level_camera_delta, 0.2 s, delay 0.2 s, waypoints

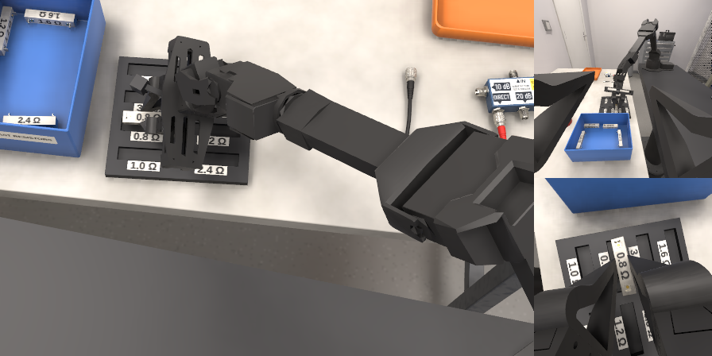R -105 948 429, -49 85 20, 4 -20 98, 14. L -366 660 441, 99 5 -14, -15 22 -96, 66. Camera 978, 4 94 35, 100 -4 0

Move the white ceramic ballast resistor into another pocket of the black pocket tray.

R495505493496499500490 L500500500500500500500
